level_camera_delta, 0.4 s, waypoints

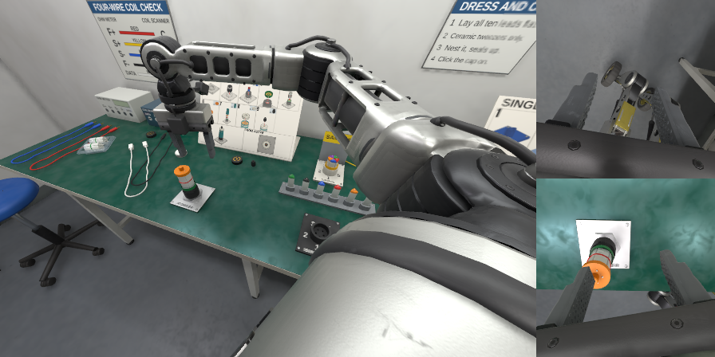R -188 278 388, 0 100 0, 100 0 -9, 69. L -442 229 -104, 1 100 0, 35 0 94, 57. Base. Head -44 44. Camera 440, 0 70 72, 100 0 0

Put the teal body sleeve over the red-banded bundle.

R639503552500530500500 L500500500 B500500500 E501500
